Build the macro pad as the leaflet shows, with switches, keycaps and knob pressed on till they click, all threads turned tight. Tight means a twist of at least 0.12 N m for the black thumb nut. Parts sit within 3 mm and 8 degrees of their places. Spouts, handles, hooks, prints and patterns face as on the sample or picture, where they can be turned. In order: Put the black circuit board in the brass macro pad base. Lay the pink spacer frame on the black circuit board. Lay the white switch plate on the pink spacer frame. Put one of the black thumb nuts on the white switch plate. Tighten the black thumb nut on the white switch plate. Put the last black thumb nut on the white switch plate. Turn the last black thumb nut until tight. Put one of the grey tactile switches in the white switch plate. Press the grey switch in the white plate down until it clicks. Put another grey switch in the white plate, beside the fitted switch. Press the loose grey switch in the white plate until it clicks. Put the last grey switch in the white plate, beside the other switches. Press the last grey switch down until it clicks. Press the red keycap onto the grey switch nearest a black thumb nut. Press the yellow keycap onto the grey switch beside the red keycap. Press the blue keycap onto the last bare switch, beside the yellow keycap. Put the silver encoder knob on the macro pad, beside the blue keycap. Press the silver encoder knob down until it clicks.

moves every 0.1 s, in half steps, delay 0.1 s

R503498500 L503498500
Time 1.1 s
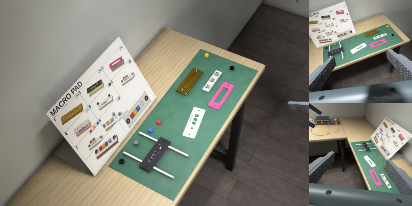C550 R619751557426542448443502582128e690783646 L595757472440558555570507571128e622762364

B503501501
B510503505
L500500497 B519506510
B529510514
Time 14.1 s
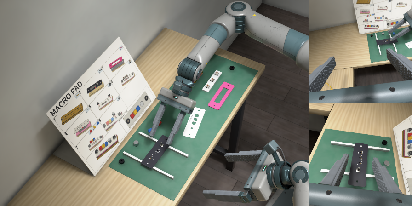C550 R489839493458565436416500555060e569795604 L529776417428558538551507586128e582781320

hold
R501498498
R498508493
R493522487
R489538478
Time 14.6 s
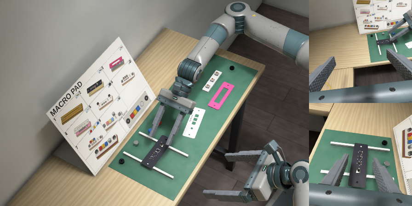C550 R489840493458565436417500555060e569795604 L529776417428558538551507586128e582781320

R486548473499498502500e478518477
R486546476e479516478
R490536481e482514481
Re489514486
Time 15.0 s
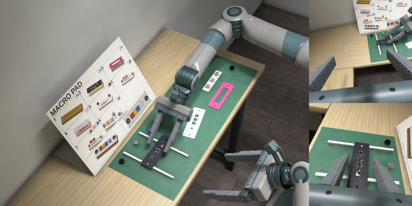C550 R487847489458564436416500554060e566798601 L529776417428558538551507586128e582781320

R498508496
hold
hold
hold
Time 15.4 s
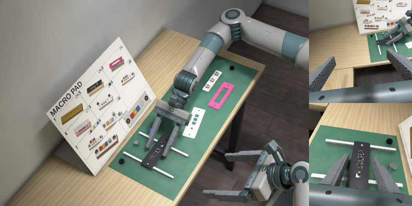C550 R486849488458564435416500554060e565799599 L529776417428558538551507586128e582781320

R503498500500500500483
hold
hold
hold
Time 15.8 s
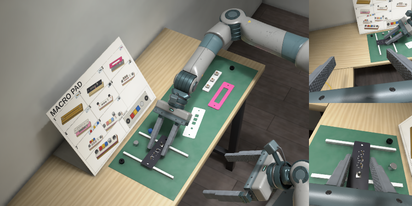C550 R486850488458564435416500554048e565799599 L529776417428558538551507586128e582781320

hold
R501498498500500500495
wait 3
R503486500
R503470503
R505442504
R508422512
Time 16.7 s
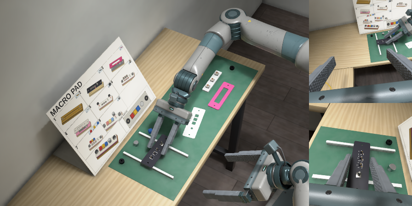C550 R486847488458564436416500554048e565799599 L529776417428558538551507586128e582781320

R525424539
R544442572
R560464600
R569482615e602482578
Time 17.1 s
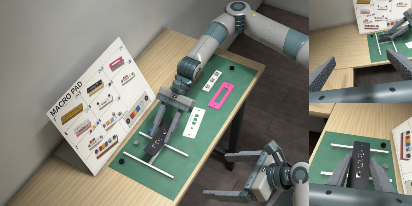C550 R490836495458564436416500555048e569794604 L529776417428558538551507586128e582781320

R572494620e613480579
R574498622
R574498622
R574498622
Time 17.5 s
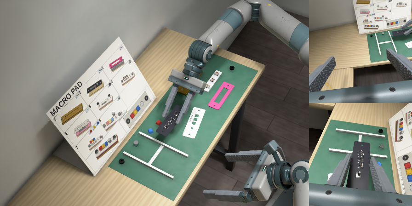C550 R501835514458564436416500555048e587791617 L529776418428558538551507586128e582781320

R573498623
R574500622
R574500622500498500500
R574502622
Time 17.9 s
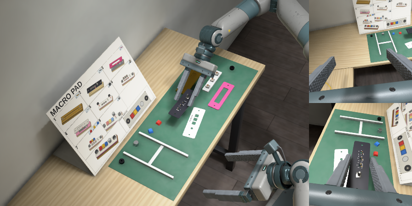C550 R513835534458564435416500555048e608789626 L529776418428558538551507586128e581781320

R572510620
R571522619
R567536608
R557542595
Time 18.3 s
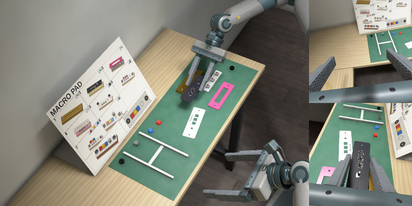C550 R524838554458564435416500554048e628785630 L529776418428558538551507586128e581781320

R544538572
R531528548
R519516528
hold
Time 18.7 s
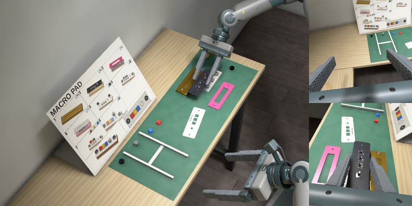C550 R531844565458563435416500554048e639782631 L529776418428558538551507586128e581781320

hold
hold
hold
R496498502
R487500507
